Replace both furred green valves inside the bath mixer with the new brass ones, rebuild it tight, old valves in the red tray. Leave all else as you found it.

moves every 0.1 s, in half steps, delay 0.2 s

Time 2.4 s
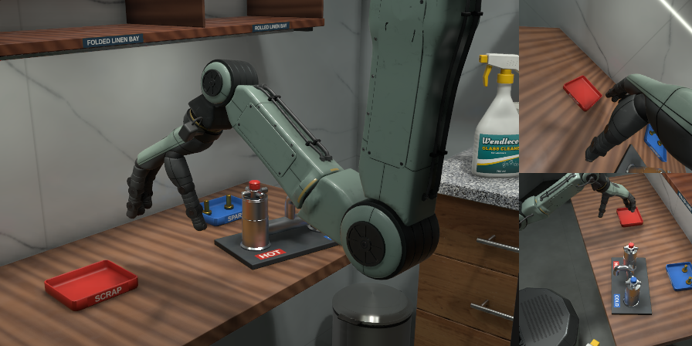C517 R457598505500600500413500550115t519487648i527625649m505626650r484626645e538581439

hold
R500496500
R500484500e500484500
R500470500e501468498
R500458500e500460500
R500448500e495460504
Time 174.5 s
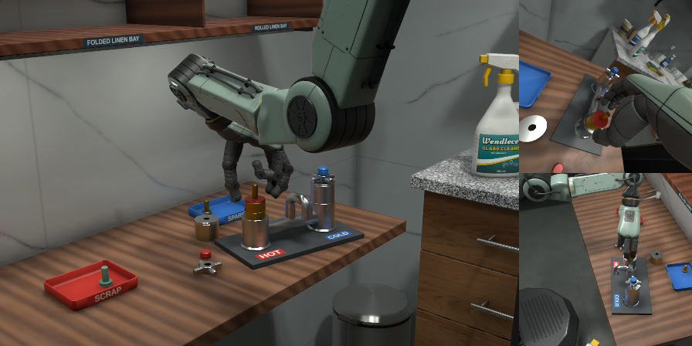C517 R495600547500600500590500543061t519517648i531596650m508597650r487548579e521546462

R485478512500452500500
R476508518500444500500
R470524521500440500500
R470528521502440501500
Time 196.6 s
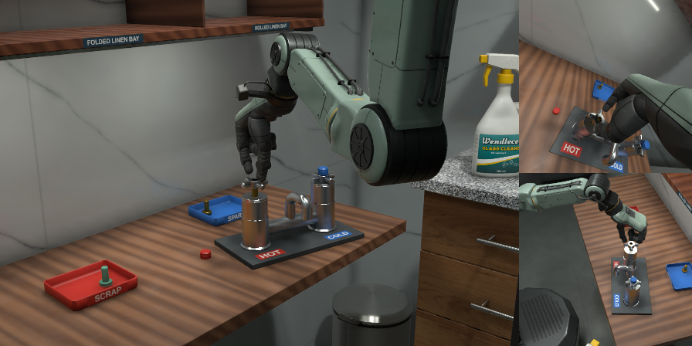C517 R495590547500600500453500588017t520531648i521582650m508552589r487549580e540552443

hold
R500500500
hold
Rt500501500i500499500
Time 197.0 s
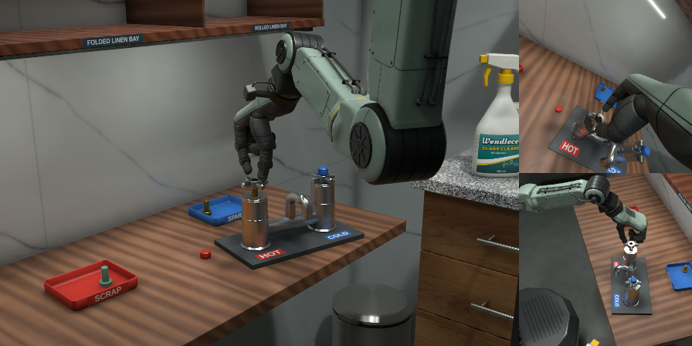C517 R495590547500600500447500585017t520531648i521582650m508552589r487549580e540552444

Rt500504500i500496500
R500502500
Rt500504500i500495500
Rt500499500i500499500
Rt501512497i502487496m500500499r500500498
Rt500499500i500499500m499500500r499500500
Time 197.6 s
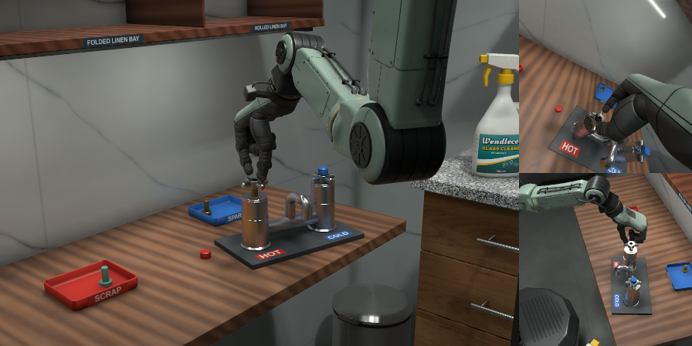C517 R495591547500600500447500585012t520535648i521578650m508552589r487549580e540552444

Rt500502500i500498500
Rt501514496i502487496m500500498r500500498
Rt500498501i500502501m500500501r501500500
Rt499496502i499506502m500500501
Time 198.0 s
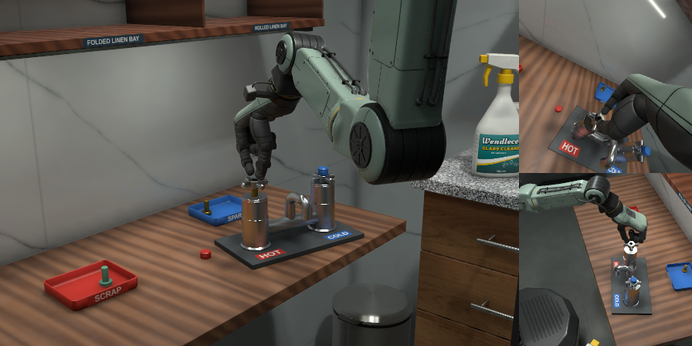C517 R495591547500600500447500585006t520537648i521573649m508552589r486548579e540552444

Rr500500502
R500502500
R500508500t500499500
R500514500
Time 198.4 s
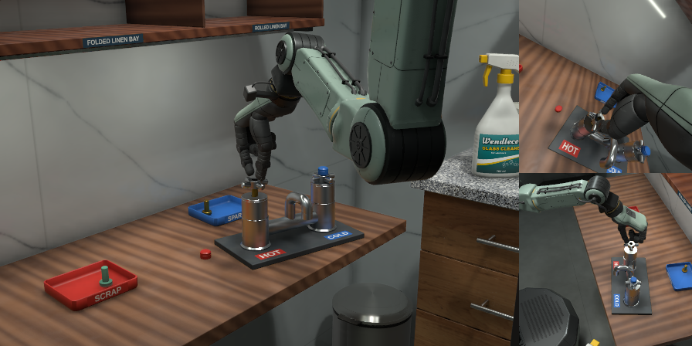C517 R495591547500600500447500585007t519537649i521574650m508553590r487548579e540552444

R500518500
R501522498
R499528497
R499532497i500502500
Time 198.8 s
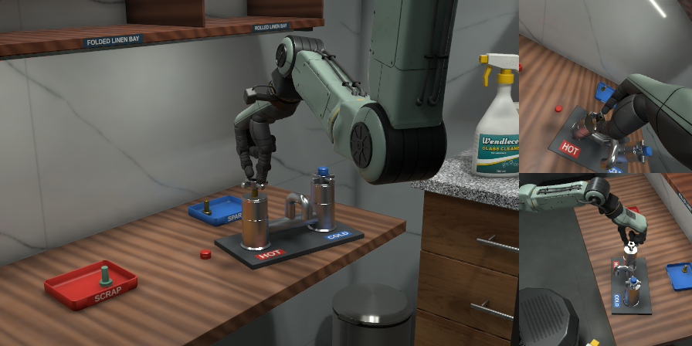C517 R495592548500600501447499585008t519536649i521574650m508553590r487549580e540552444

R501532498
R501530498
R501530498t501501500
R501532498i499503501
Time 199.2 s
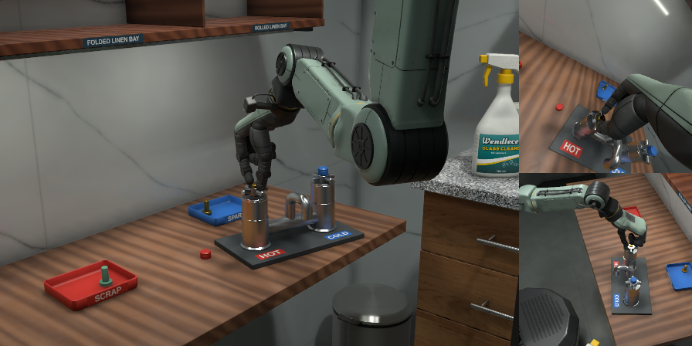C517 R495596548500600501447499585009t519536649i521575650m508553590r487549580e540552443

R501534498
hold
Rt501501500i499503501
Ri499504501
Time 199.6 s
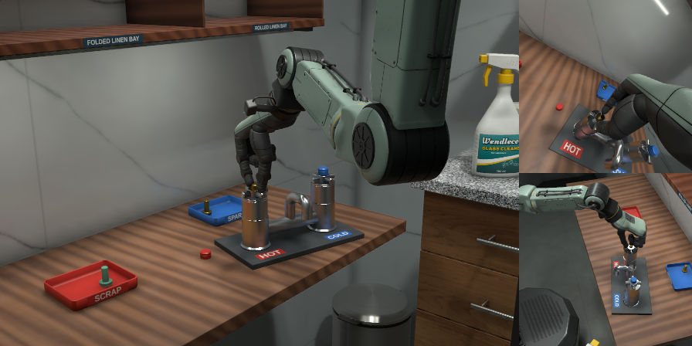C517 R495596547499600501447499585009t519536649i521575650m508553590r487549580e540552443

R501532498t501500500i498506501
R501516498t501495500i498511501
R501498498t502492500i498513500
R496472499500502500500t501491500i497514500
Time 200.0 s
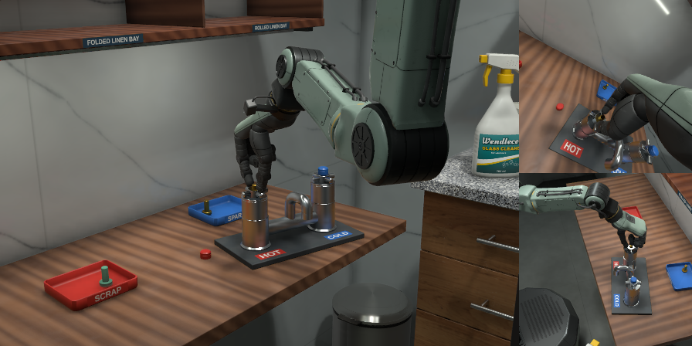C517 R495596547500600501447499585008t519537648i521575650m508553590r487549580e540552443

R488452497500508500500t500496500i499507500
R464458489500522500500t499500500i500498500
R443478482500536500500i501494500
R431510481500540500500
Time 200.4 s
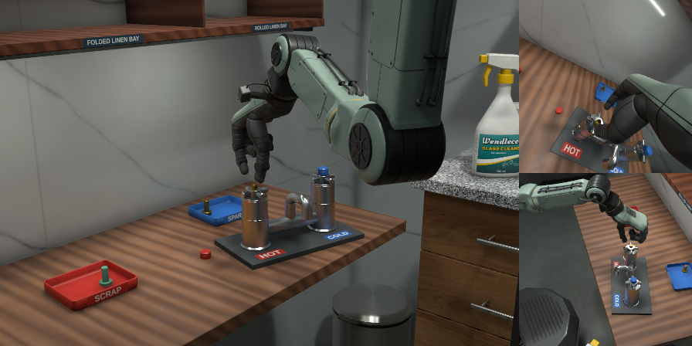C517 R493590547500600500452500588023t520528648i519589650m508553590r487549580e540552443

R432544484500538500500
R447572487500530500500
R463586490500522500500
R472588491502518501500
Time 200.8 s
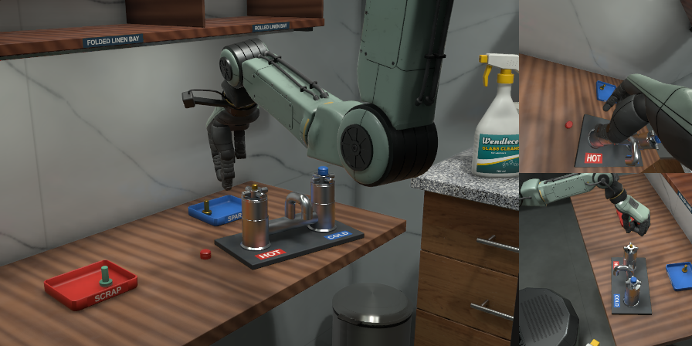C517 R478595543500600500479500598020t520529648i520583650m508552589r487549580e537552444

R477584492502516501500
R481570492499512502500
R486550496499508502500
R491528499502504501500
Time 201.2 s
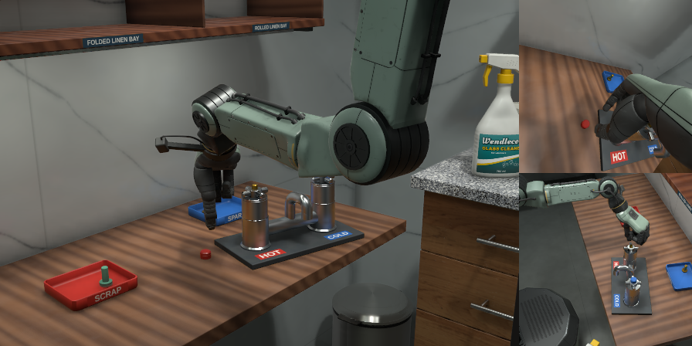C517 R472614541501600500492500600019t520529648i520583650m508552589r487549580e534552445

R497510498
hold
hold
hold
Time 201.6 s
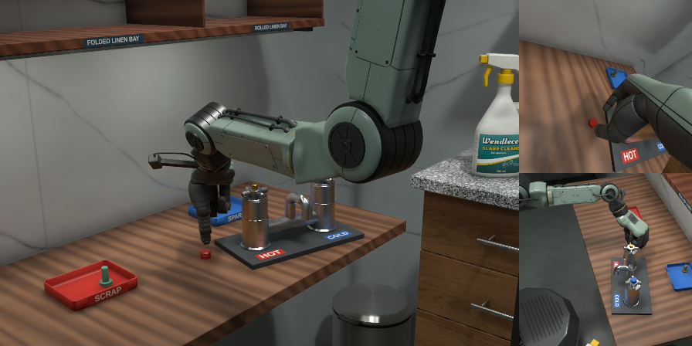C517 R471619540500600500495500600019t520529648i520583650m508552589r487549580e533551446

hold
hold
hold
R500514500
R498526499
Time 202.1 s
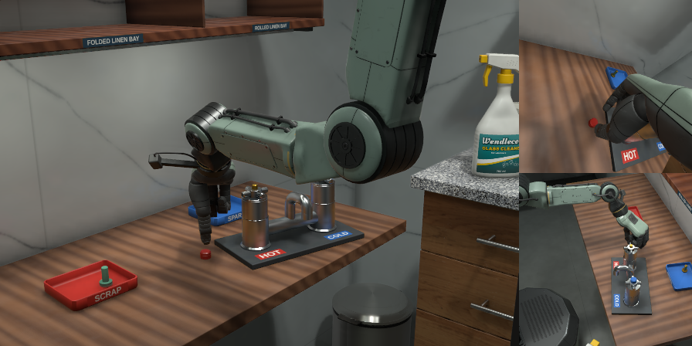C517 R471619540500600500495500600019t520529648i520583650m508552589r487549580e533551446

R497532498
R497532498
R499528497
R501522498
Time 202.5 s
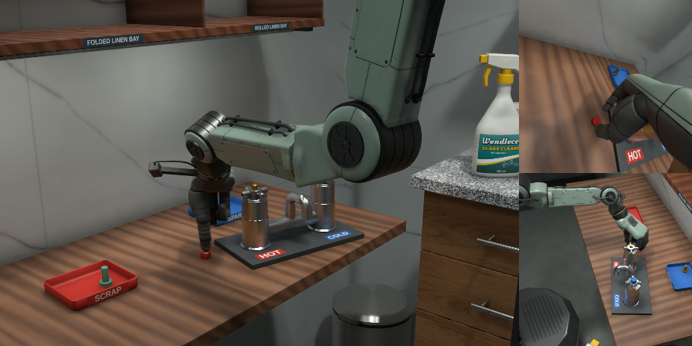C517 R470624540500600500495500600019t520529648i520583650m508552589r487549580e532551446

R500514500
hold
hold
hold
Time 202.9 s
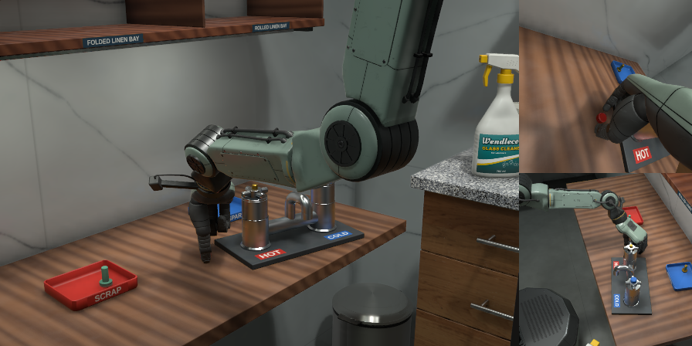C517 R470629540500600500495500600019t520529648i520583650m508552589r487549580e531551447

Rt500502500i500496500
Rt500504500i500495500
Ri500494500
Rt500504500i501494500
Rt500504500i501494500
Ri501494500
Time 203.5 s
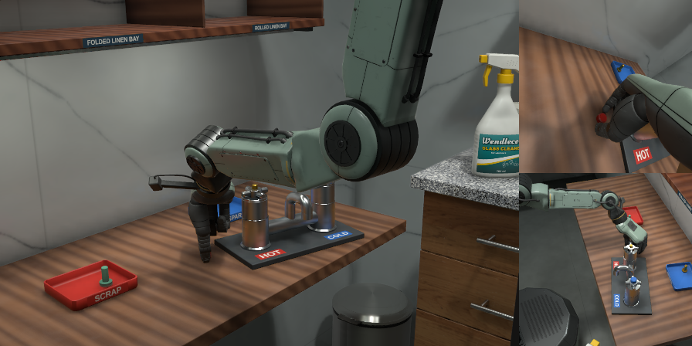C517 R470629540500600500495500600014t520532648i520579650m508552589r487549580e531551447

Rt499504500i500494500
Rt499500500i500498499
Rt501505499i501493498m500500499r500500499
Rt502511497i502488496m500500496r500500496
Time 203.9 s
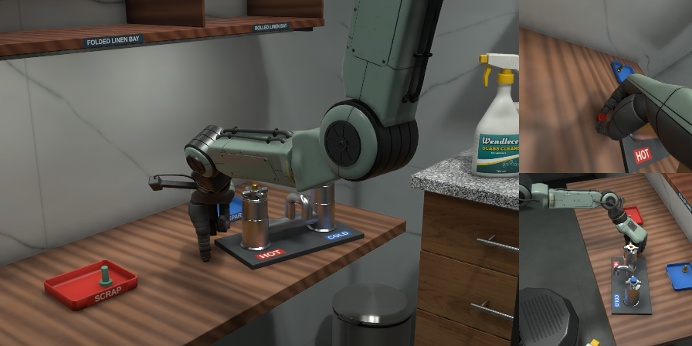C517 R470629540500600500495500600009t520536649i521574651m508552590r487549580e531551447

Rt502516495i502485495
Rm500500496r500500496
Rt502516496m500500496r500500497
Rt502515496i503485495m500500496r500500497
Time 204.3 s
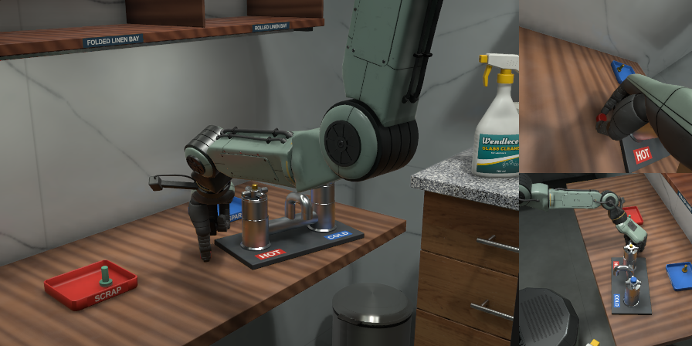C517 R470629540500600500495500600007t519536648i521572650m508553586r487549577e531551447

Rm500500496r500500497
Rm500500496r500501497
hold
R500490500m500500497r500501497
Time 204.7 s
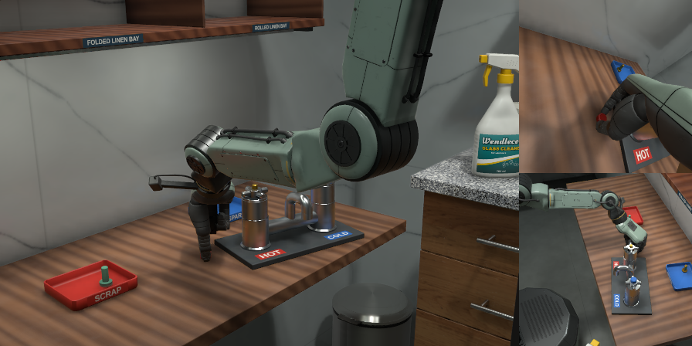C517 R470629540500600500495500600006t519537648i522572650m508553582r487549573e531551447

R500470500m500500497r500501497
R500452500
R500444500i501485495m500501498r500501498
R500440500
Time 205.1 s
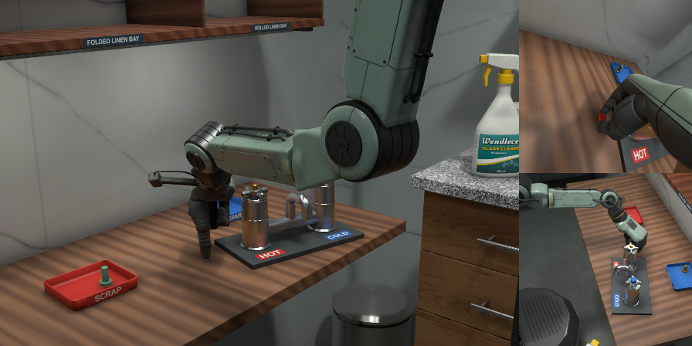C517 R470626540500600500495500600006t519537648i522572650m508553578r487550569e532551446

R500438500
R503436502
R509434504
R528436509
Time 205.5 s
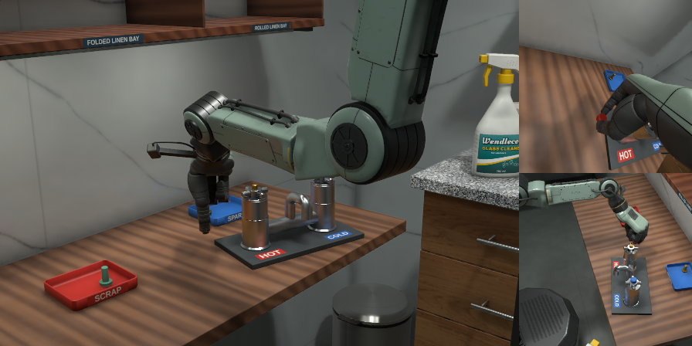C517 R470612540500600500495500600007t519537648i521572650m508554576r487551567e533551445

R557440518
R579446525
R585456527
R575470525
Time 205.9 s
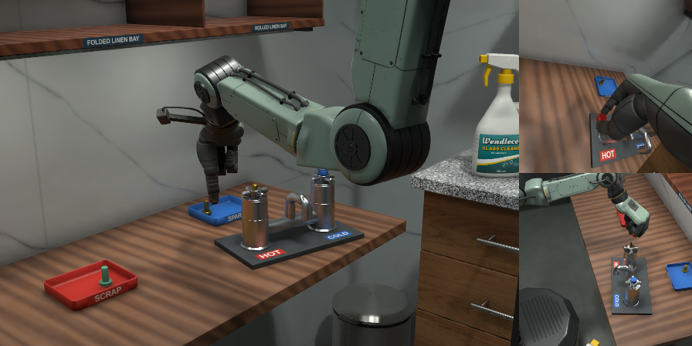C517 R477598542500600500495500600007t519537648i521572650m508554576r487551567e535552444

R556488520
R534498510
R512500503
R502500501500502500500
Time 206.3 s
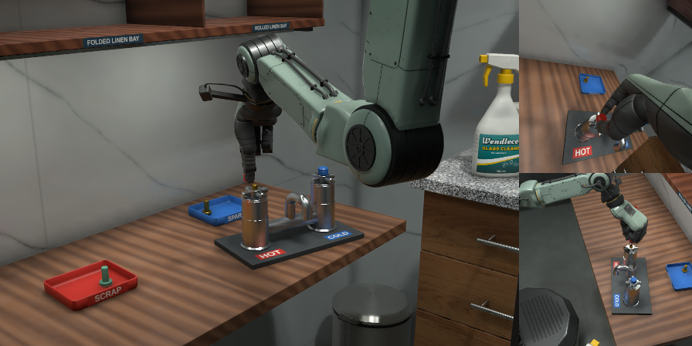C517 R493591547499600500495500600007t519537648i521572650m508554576r487551567e538552443

hold
Rt503515496r500501500
hold
hold
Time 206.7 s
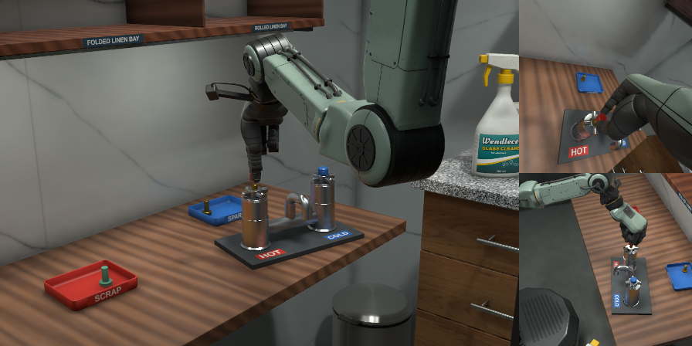C517 R495591548499600500495500600007t519537648i521572650m508554576r487551567e539552443

hold
hold
R500506500
R500510500
R501512498
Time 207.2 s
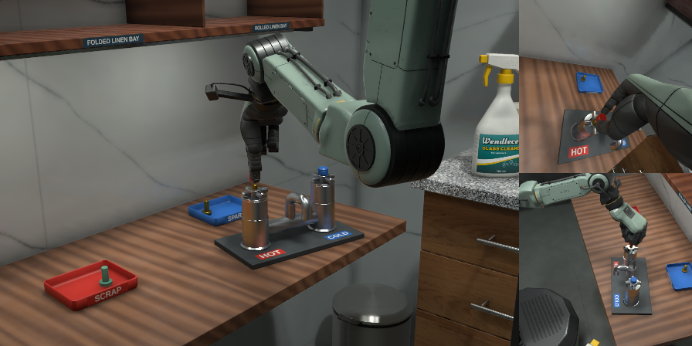C517 R495591548500600500495500600007t520537648i521572650m508554576r487552567e539552443

R500510500
R500510500
R500510500
hold
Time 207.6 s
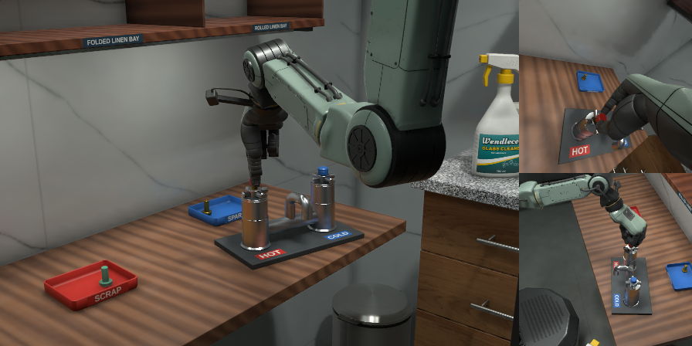C517 R495594548500600500495500600007t520537648i521572650m508554576r487552567e539552442

hold
hold
R500500500
Rt502512497i502490497
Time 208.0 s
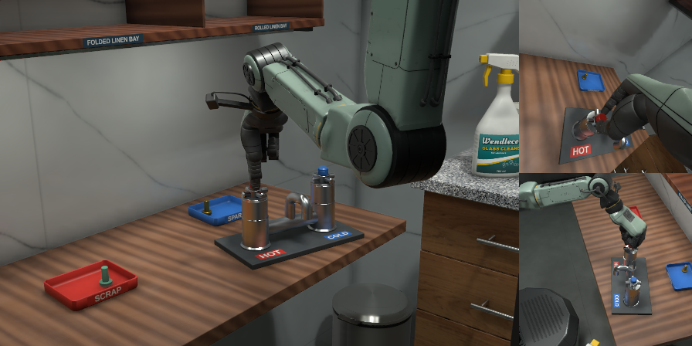C517 R495595548500600500495500600007t520537648i521571650m508554576r487552567e539552442

Rt501504499i501496499
R500500500500498500500t500499500i500501500
hold
Rt500499500
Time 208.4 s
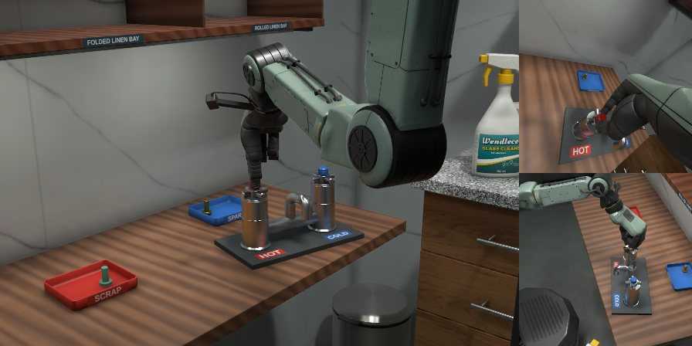C517 R495595548500600500495500600008t520536648i522572650m508554576r487552567e539552442

R500500500500498500500i500501500
R500498500t500497500i499503500
R500488500t500496500i499505500
R501478498m500500501r500500501
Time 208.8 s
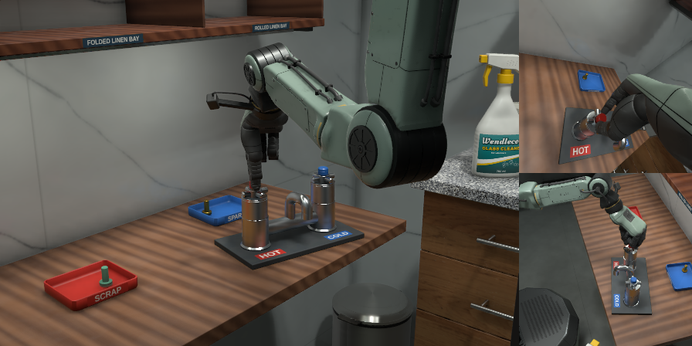C517 R495595548500600500494500600010t520534649i521573650m508554576r487552567e539552442

R503478488t500499500i500504500m500500502r500498505
R506482473500502500500t500502500i500502500m500499508r500499506
R506488468t500502500m500499505r500499506
R507496471498502499500m500499508r500499506
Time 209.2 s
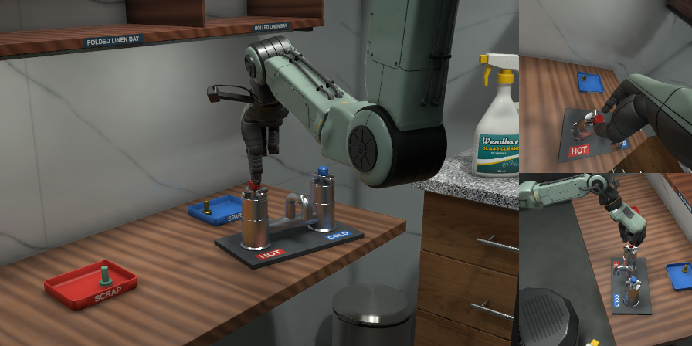C517 R495591547499600500494500600016t520531649i520579650m508554577r487551569e539552441

R504500483m500500506r500498505
R502500494m500500506r500498504
R500500500500500500500
Rm500500502r500500502
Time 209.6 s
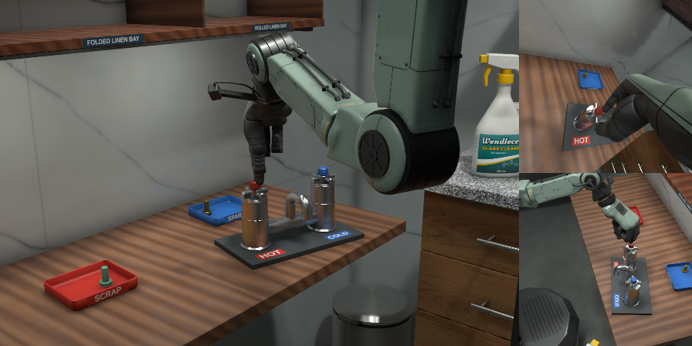C517 R497590541500600500495500600014t520533649i521580650m508552586r487549577e541552437

R500502500
R500508500
R500516500
R500522500
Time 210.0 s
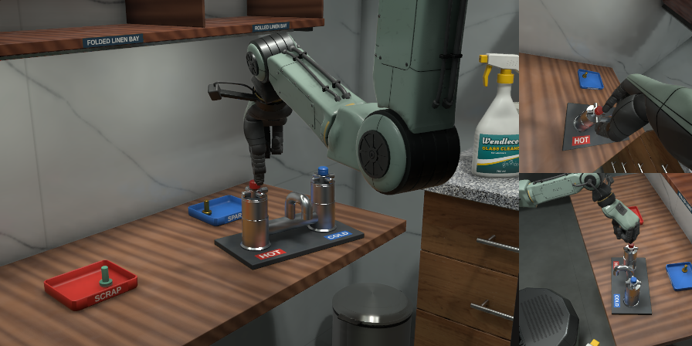C517 R497590541500600500495500600014t520533649i521580650m508552589r487548580e541552437

R501522498
R501530496
R501538496
R499538494i499503501
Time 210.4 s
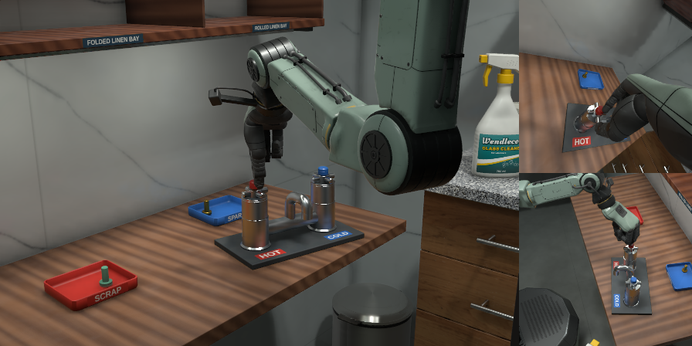C517 R497592541499600502495498600013t520533649i521578650m508552589r487548580e542552436

Ri499505501
Ri499506502
hold
R500532493t499497500i498510502
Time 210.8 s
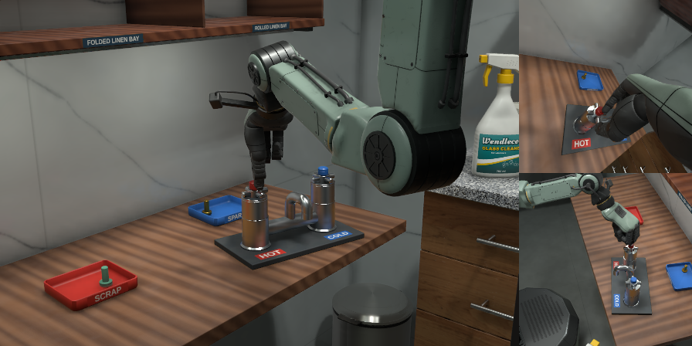C517 R497593542499600504495496600013t520533649i521576648m508552589r487548580e542552435

R500516493i498512502
R502496497i498512502
R517474514494504498500t500499500i498511502
R536458533497510498500i499505501
R558466547498516499500i500496500
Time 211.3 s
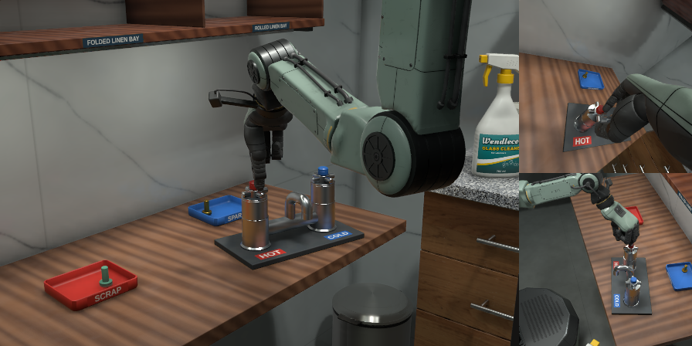C517 R497592541499600502495498600019t519530649i520584650m508552589r487548580e542553435

R573484560498520499500i501494499
R578492567498520499500i501494499
R578492570500520500500
R578492567501520498500
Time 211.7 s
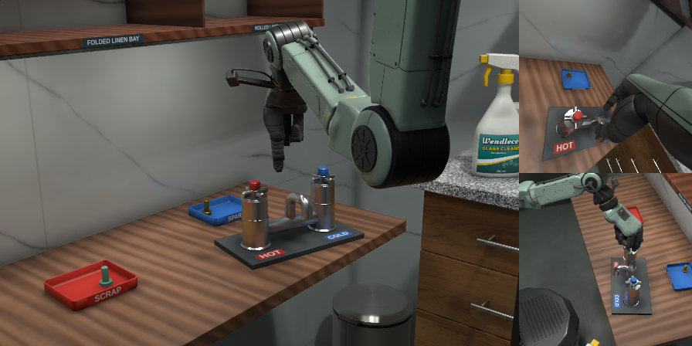C517 R509586551500600500506500600021t519529649i519586651m508552589r487548580e540552443

R573492560501520498500
R557494544501516498500
R538496530501510498500
R516496515501506498500
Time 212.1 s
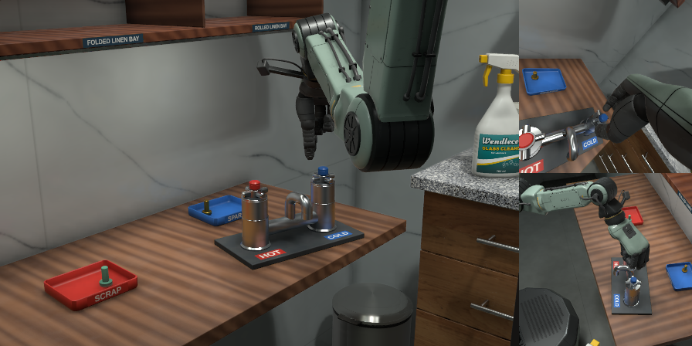C517 R526584566499600499521501598019t519529649i520583650m508552589r487548580e539550454

R504500505
hold
hold
hold
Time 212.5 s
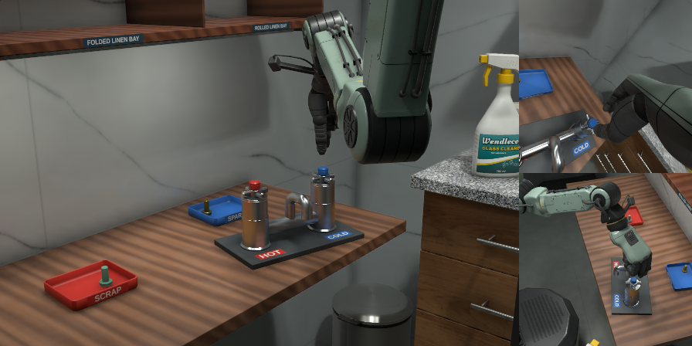C517 R531583570500600499526501596019t519529649i520583650m508552589r487549580e539550458

R500508500e499510497
R500522500e501522498
R498528499e501528498
R500520500e500522500
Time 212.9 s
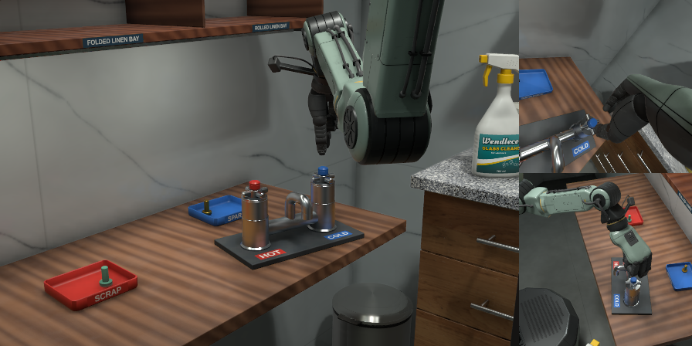C517 R531584570500600500526500596019t519529649i520583650m508552589r487549580e539550458

hold
hold
hold
hold
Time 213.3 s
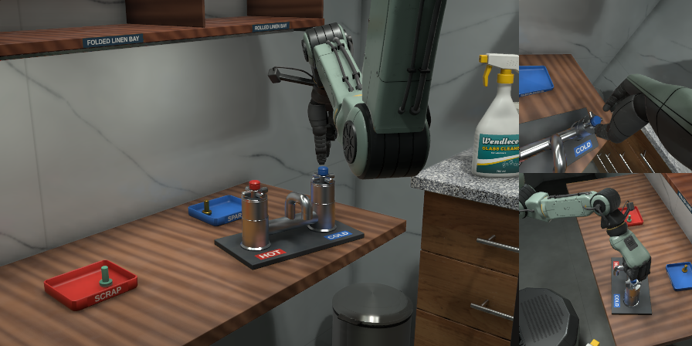C517 R531588570500600500526500596019t519529649i520583650m508552589r487549580e539555458

hold
R498502499
hold
hold
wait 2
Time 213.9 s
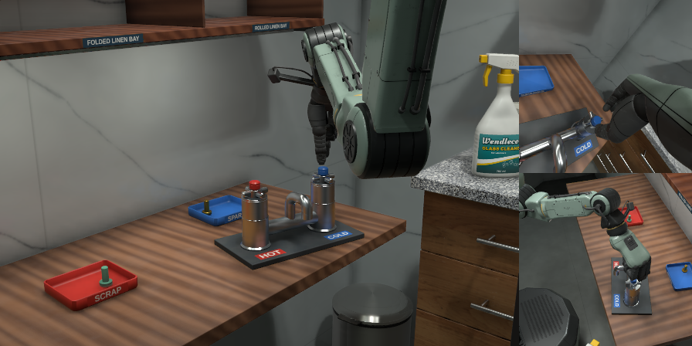C517 R531588570500600500526500596019t519529649i520583650m508552589r487549580e539555458

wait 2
R502510501500496500500
R502522501500494500500
R502526501
R500526500
R498524499
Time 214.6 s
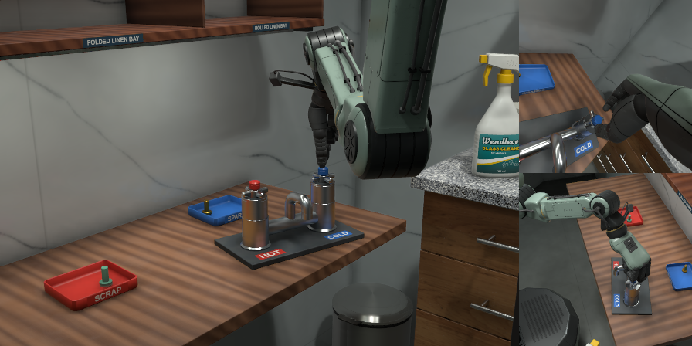C517 R531591570500600500524500597019t519529649i520583650m508552589r487549580e540555457

R498522499
R498512499
hold
hold
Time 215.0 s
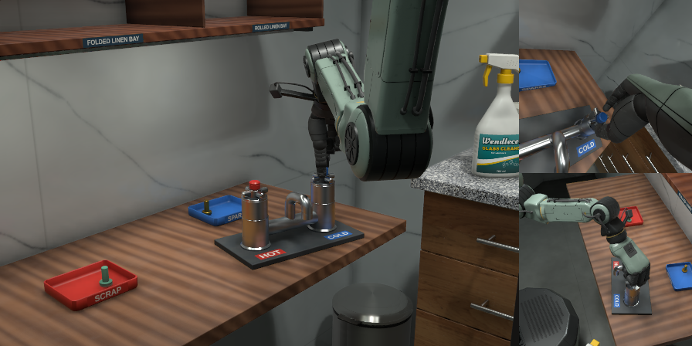C517 R531596570500600500524500597019t519529649i520583650m508552589r487549580e540555456

hold
Rt500503500i500496500
Rt500506500i501492500
Rt500509500i501490500
Rt500511500i501494500
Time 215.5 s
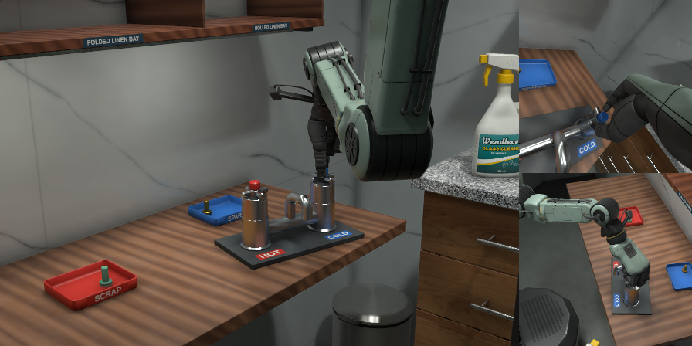C517 R531597570500600500524500597017t519531649i520581650m508552589r487549580e540555456

Rt500506500i500498500
Rt501511496i502485495m500500499r500500498
Rt504530487i506466485m500500496r500500496
Rt507545475i511451471
